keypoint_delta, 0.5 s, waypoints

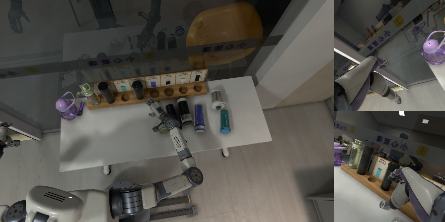R -124 1297 516, -55 76 34, -34 -58 74, 73, tips 15 2 125, 21 90 125, 4 91 125, -13 91 122, -26 89 109. L -823 1127 297, -13 97 18, 37 22 -90, 96, tips 15 12 123, 21 -106 124, 4 -106 125, -13 -107 122, -28 -104 102. Base. Camera 2177, 0 93 36, 100 0 0

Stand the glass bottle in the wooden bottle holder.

R488488434659511520551590422t500500500i500501500m500500500r500500500l499504499 L500500500
